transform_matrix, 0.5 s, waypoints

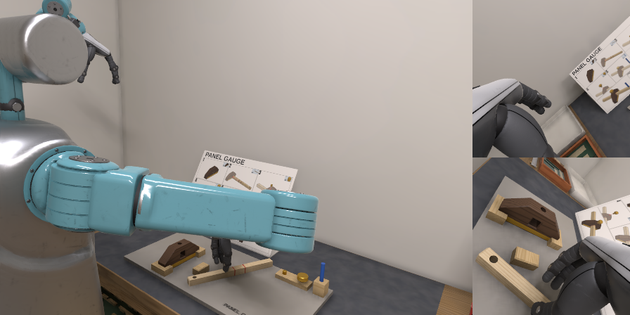R 471 -161 58, 0 0 -100, 43 90 0, 30, tips 15 25 124, 21 69 126, 4 69 125. L 407 303 534, 0 0 -100, -100 0 0, 96, tips 15 12 123, 21 -106 124, 4 -106 125. Base. Camera -184 -694 553, 77 59 -23, 61 -79 4
right matrix: -0.900 0.435 0.001 0.471 0.435 0.900 -0.003 -0.161 -0.002 -0.003 -1.000 0.058; gripper: 0.030; thumb: 0.015 0.025 0.124; index: 0.021 0.069 0.126; middle: 0.004 0.069 0.125
left matrix: -0.001 -1.000 0.001 0.407 -1.000 0.001 -0.001 0.303 0.001 -0.001 -1.000 0.534; gripper: 0.096; thumb: 0.015 0.012 0.123; index: 0.021 -0.106 0.124; middle: 0.004 -0.106 0.125
base: 0.000 0.000 0.000

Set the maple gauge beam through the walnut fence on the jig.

right matrix: -0.897 0.443 0.000 0.470 0.443 0.897 -0.003 -0.161 -0.002 -0.003 -1.000 0.031; gripper: 0.016; thumb: 0.015 0.032 0.124; index: 0.021 0.060 0.126; middle: 0.004 0.062 0.125
